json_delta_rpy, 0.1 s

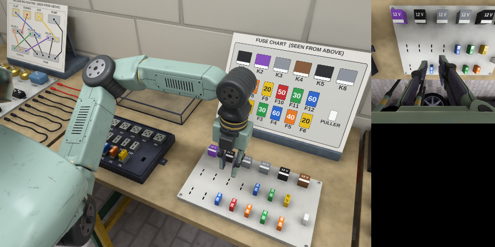R 553 -257 99, -1 1 -100, 2 -100 -1, 26. Base. Camera 80 -411 675, 65 39 -65, 47 -88 -5

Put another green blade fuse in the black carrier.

{"arm": {"position": {"x": 4.2, "y": -22.7, "z": -1.7}}}
